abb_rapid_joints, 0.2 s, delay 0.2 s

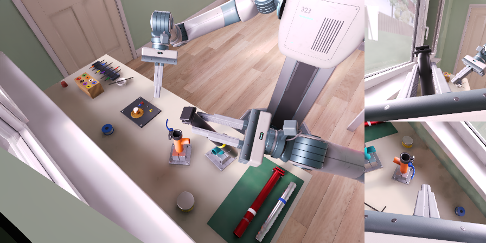R joints 45 51 -20 114 -114 89 -9, 663 -342 241, 56 29 -77, 66 -72 22, 0. L joints 56 22 -43 92 -83 32 -19, 748 -62 369, 38 -92 6, -89 -35 29, 31. Torso joints 640. Camera 994 148 786, -42 -46 -78, -67 74 -8
T_ROB_R: MoveAbsJ [45.2,51.5,-19.9,114.1,-113.8,89.5,-9.4], vmax, fine, tool0;
T_ROB_R: g_MoveTo 0.0;
T_ROB_L: MoveAbsJ [56.3,22.4,-43.0,92.1,-83.4,31.9,-18.5], vmax, fine, tool0;
T_ROB_L: g_MoveTo 30.7;
Set_torso [640.3];

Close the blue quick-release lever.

T_ROB_R: MoveAbsJ [50.9,45.7,-28.9,107.2,-119.3,92.9,-15.1], vmax, fine, tool0;
T_ROB_R: g_MoveTo 0.1;
T_ROB_L: MoveAbsJ [52.8,0.7,-25.6,70.8,-57.2,53.2,-66.1], vmax, fine, tool0;
T_ROB_L: g_MoveTo 0.0;
